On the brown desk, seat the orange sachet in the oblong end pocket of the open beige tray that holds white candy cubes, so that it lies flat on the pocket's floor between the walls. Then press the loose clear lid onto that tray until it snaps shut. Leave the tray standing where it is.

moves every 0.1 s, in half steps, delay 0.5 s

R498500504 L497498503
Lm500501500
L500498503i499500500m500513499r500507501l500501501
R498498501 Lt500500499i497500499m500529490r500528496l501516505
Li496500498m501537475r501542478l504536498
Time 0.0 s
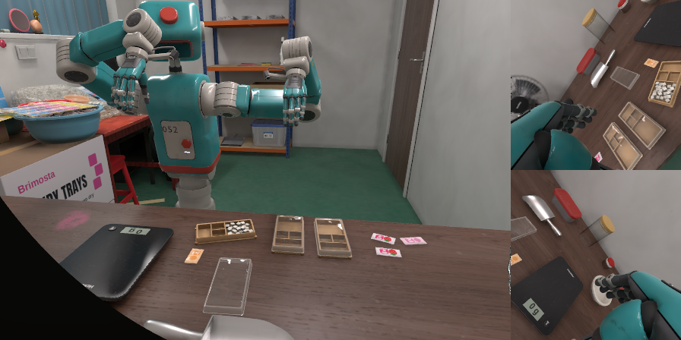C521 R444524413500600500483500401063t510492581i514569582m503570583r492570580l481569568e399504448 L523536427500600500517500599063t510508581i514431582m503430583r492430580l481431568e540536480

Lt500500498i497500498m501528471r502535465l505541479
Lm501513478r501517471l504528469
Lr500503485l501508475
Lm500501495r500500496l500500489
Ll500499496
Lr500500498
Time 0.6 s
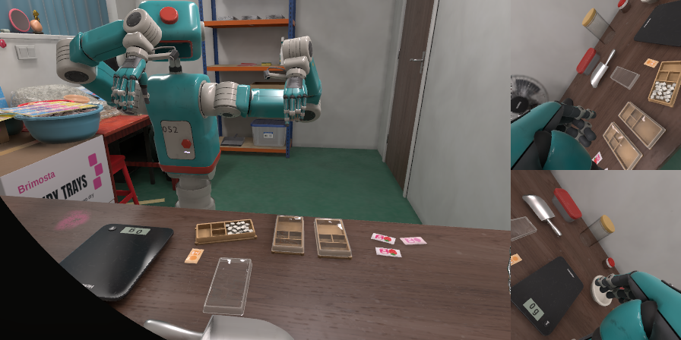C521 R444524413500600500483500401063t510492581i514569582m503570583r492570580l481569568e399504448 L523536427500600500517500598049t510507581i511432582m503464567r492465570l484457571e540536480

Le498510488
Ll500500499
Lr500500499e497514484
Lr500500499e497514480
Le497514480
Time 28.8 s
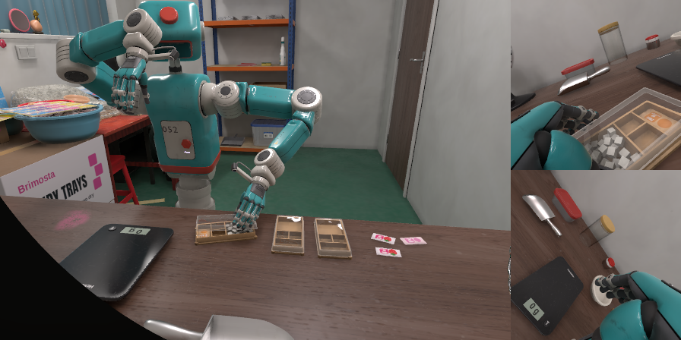C521 R444524413500600500483500401063t510492581i514569582m503570583r492570580l481569568e399504448 L492587406445579473490526596059t511503582i514435584m502434583r492435580l482434569e538536467

L496502495504498499500
L497504497510498497500
L497504500513500494500
L497504500513500494500
L497504500510500497500t498490501i499502500
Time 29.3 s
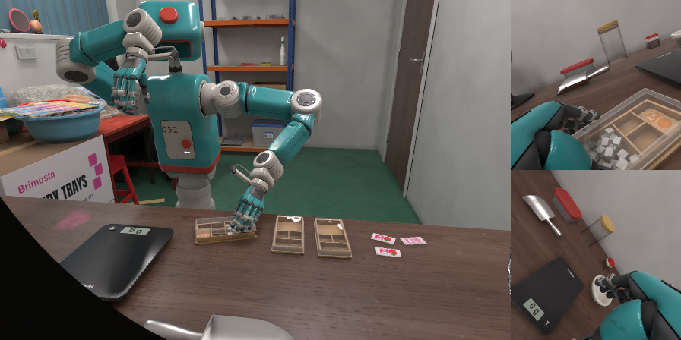C521 R444524413500600500483500401063t510492581i514569582m503570583r492570580l481569568e399504448 L491588404445579473490526596058t511503582i514436584m502434583r492435580l482434569e538537466

L498506501509500498500
L498504501506500498500
L498502501504500499500
hold
L498500504
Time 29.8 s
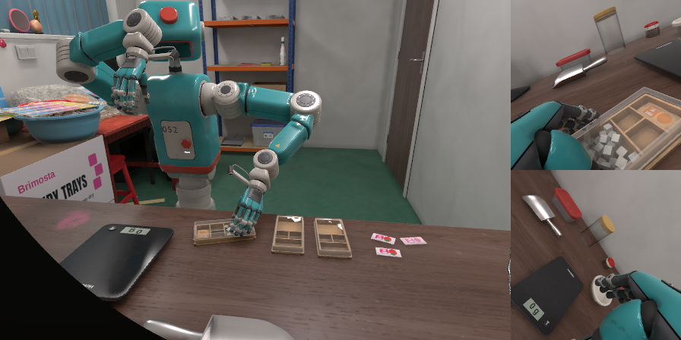C521 R444524413500600500483500401063t510492581i514569582m503570583r492570580l481569568e399504448 L491589403448583480490517598059t511503582i514435584m502434583r492435580l482434569e537538465

hold
hold
hold
hold
hold
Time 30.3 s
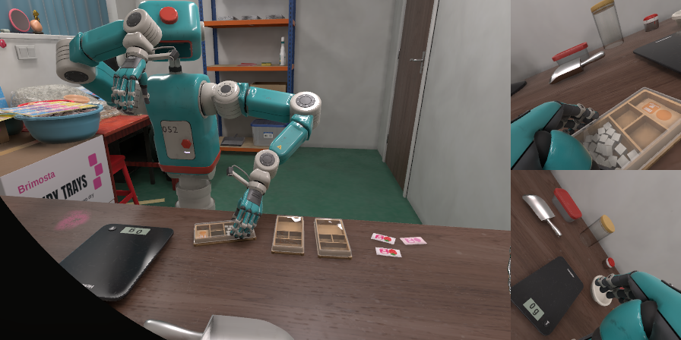C521 R444524413500600500483500401063t510492581i514569582m503570583r492570580l481569568e399504448 L491590403448584484490513599059t511503582i514436583m502434583r492435580l482434569e537538464

Lt499493501i500501501m501504500r500502501
Lt500498500m500501500r500501500
Lt500501500i500499500m500499500r500499500l500499500
Lt500503500i500497499m500497500r500496500l500497499
Lt500503500m500497500l500497498
hold
Lt500502500i500498500r500498500
